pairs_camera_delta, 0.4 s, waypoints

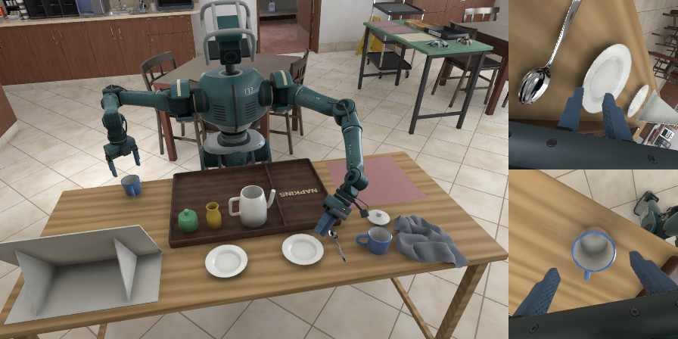R -514 -5 1373, 3 84 55, 66 -43 62, 94. L 221 206 1139, -56 83 8, -61 -34 -72, 27. Base. Camera 863, -4 -83 -56

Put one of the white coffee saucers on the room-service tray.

L: position x=+0 y=+22 z=+13 rotation rx=-0.1 ry=+0.0 rz=-0.1 | base forward=+0 left=+0 turn_left=+0.0
